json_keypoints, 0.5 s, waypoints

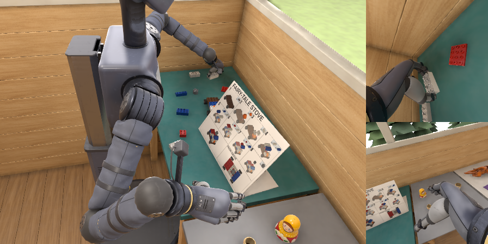R 259 -441 1143, 30 64 -71, 90 -43 0, 96, tips 15 -12 123, 21 106 124, 4 106 125, -13 107 122, -28 104 102. L 462 570 844, -17 33 -93, -89 -46 -1, 57, tips 15 -9 125, 24 -81 126, 6 -82 125, -10 -41 58, -22 -41 52. Base. Camera 107 -822 1723, 10 74 -67, 99 -9 5
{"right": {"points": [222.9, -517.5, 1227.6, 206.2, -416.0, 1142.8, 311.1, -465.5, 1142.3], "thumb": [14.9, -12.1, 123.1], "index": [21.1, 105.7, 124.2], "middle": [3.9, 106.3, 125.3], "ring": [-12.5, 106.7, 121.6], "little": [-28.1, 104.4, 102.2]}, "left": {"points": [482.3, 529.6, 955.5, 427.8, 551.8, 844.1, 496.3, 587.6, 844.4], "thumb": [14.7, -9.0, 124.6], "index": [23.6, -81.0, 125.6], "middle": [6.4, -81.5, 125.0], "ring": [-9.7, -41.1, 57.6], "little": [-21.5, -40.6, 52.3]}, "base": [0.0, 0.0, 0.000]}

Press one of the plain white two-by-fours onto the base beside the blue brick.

{"right": {"points": [222.7, -517.7, 1227.6, 206.0, -416.2, 1142.7, 311.0, -465.7, 1142.3], "thumb": [14.9, -12.0, 123.1]}, "left": {"points": [478.3, 500.7, 969.1, 431.2, 528.0, 857.8, 487.3, 555.0, 858.0], "thumb": [18.0, -47.5, 116.0], "index": [21.6, -58.0, 121.5], "middle": [6.0, -64.6, 121.1], "ring": [-10.6, -42.7, 55.4], "little": [-21.7, -42.1, 51.2]}}
